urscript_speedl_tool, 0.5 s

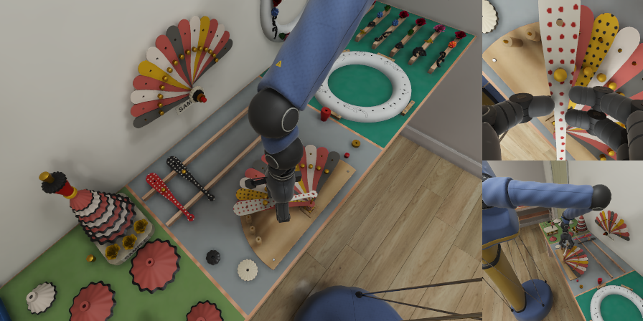R 50 718 287, 0 100 0, -11 0 99, 13, tips 0 -21 159, 15 16 160, -15 14 160. Base. Camera 1590, -6 86 51, 100 8 0

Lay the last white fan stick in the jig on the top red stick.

speedl(in_tool([-0.001, -0.005, 0.018, 0.00, 0.00, 0.00]), a=5)
rq_move(255)
set_thumb([0.000, 0.000, 0.000])
set_index([0.000, 0.000, 0.000])
set_middle([0.000, 0.000, 0.000])
set_base([0.000, 0.000, 0.000])
